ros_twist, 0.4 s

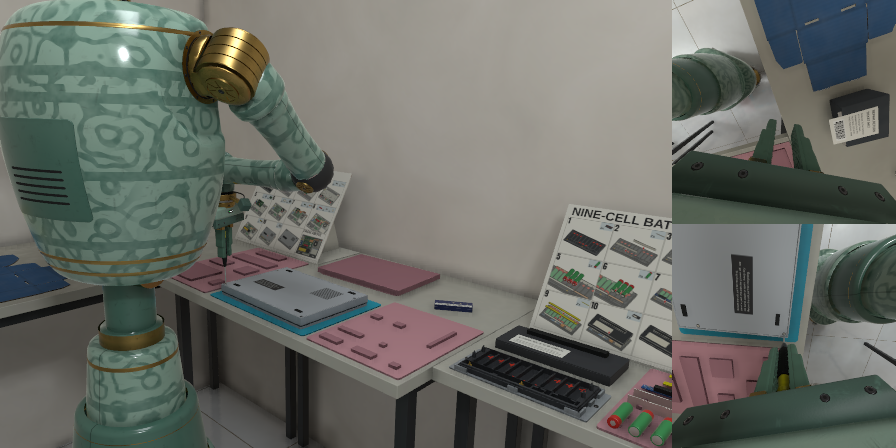R 334 16 115, 1 0 -100, -100 2 -1, 12. L 264 387 199, 1 0 -100, 76 64 1, 22. Base. Camera -785 -831 506, 88 42 -22, 43 -90 1

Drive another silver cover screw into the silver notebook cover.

right_twist: {linear: {x: -0.003, y: 0.004, z: 0.000}, angular: {x: 0.01, y: -0.02, z: -2.23}}
right_gripper: {position: 0.000}
left_twist: {linear: {x: 0.000, y: 0.000, z: 0.000}, angular: {x: 0.00, y: 0.00, z: 0.00}}
left_gripper: {position: 0.022}
cmd_vel: {linear: {x: 0.000, y: 0.000}, angular: {z: 0.000}}
